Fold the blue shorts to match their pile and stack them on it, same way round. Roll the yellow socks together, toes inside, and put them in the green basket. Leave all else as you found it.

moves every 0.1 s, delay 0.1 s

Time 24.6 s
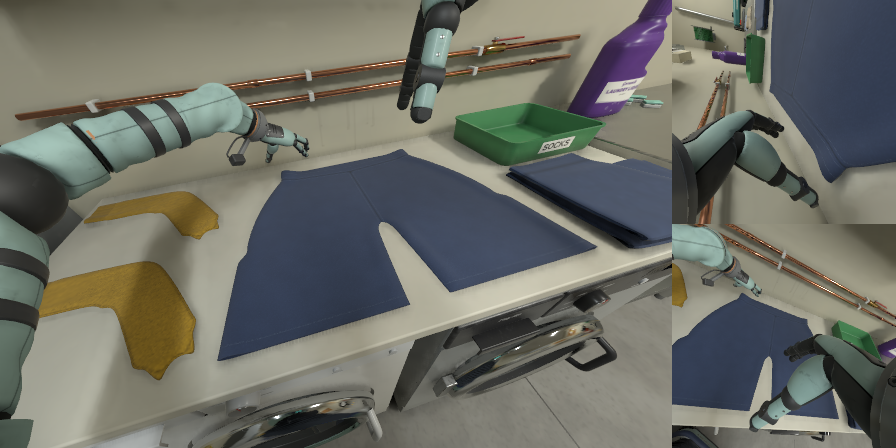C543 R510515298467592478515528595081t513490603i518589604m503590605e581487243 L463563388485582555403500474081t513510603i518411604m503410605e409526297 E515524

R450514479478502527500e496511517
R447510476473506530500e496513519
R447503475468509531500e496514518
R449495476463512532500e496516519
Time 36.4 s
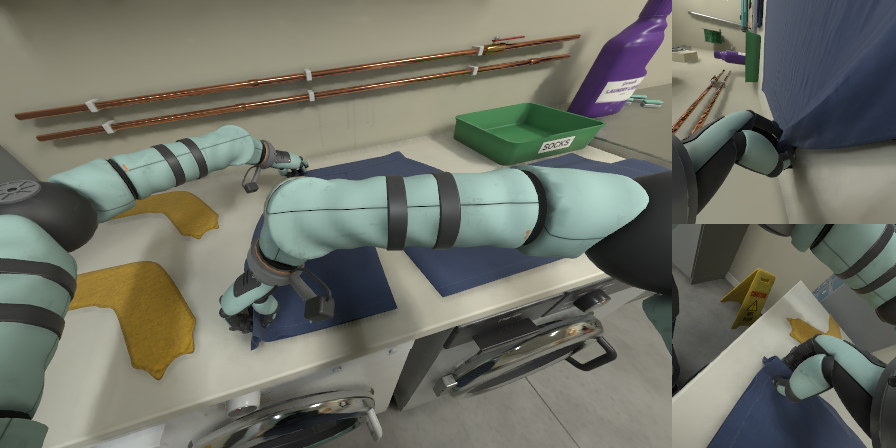C542 R466579286500600500402500482002t513536601i515549603m503551602e560534279 L464579391492582557403508475000t515462600i522450603m503448603e409536300 E515524

R503502500t504523487m501493498 L502504500t502477486i493516493
R503503501t503524486i495483492m501492497 L502504500t503476486m501509497
Rt503525485i493484493m501491497 L502502500i494517493
R503502500500500500500 L503499500i501521491
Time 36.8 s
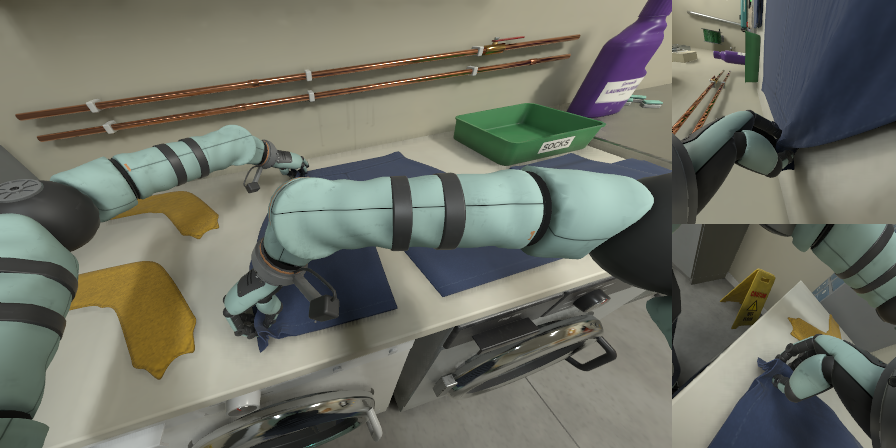C542 R467579286500600500402500483000t513537601i521548603m504550603e561534278 L465579391491582557403507475000t511461600i516450604m503449604e409536300 E515524

R503503499t504525485i496481491m500490496 L503500500t506475485m501509496
R503503500t505526485m500490496 Lt504474485m500510496
Ri497480490 L501503500
Lt505474484i496520490
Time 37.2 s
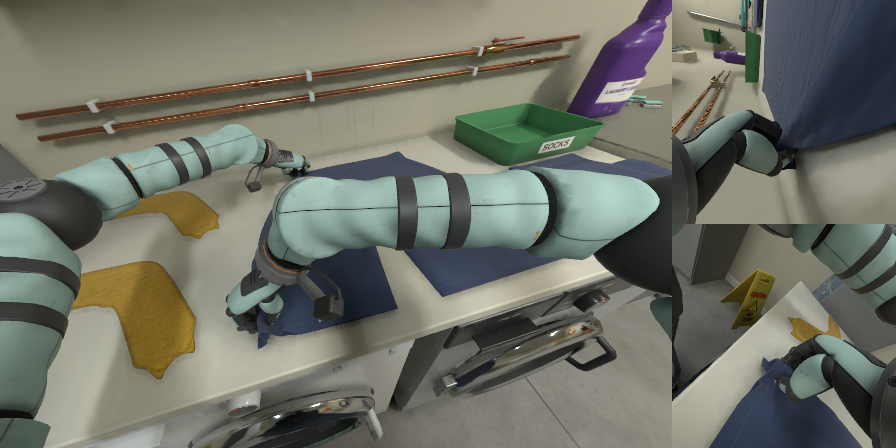C542 R468579286499600500402499483000t511537601i517548604m504550604e562534279 L466579392491582557403507475000t513461601i520451604m504449604e410536301 E515524

Rt506526484i499479490m500489496
Rt506527484 Li497521490m500511495
hold
R501503500t506528483i498479489m501489495
Ri498478489 Lt506474483i499522489
